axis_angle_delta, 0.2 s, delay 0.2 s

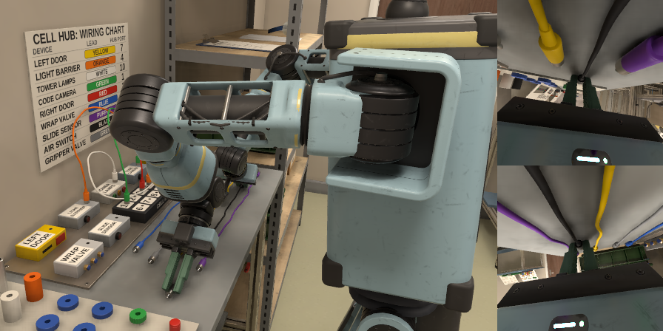R 413 -275 15, 14 -75 -64, 98 19 0, 13. L 322 246 15, -11 76 -64, -99 -15 0, 13. Base. Camera -64 846 546, 35 -86 -36, -91 -40 6

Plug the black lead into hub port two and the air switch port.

right position: 0.0 -0.2 3.2; rotation: 1.00 -0.09 0.02 1.8; gripper: 0.0
left position: -0.1 -0.1 3.2; rotation: -0.71 -0.46 0.54 1.9; gripper: 0.0
base: 0.0 0.0 0.0
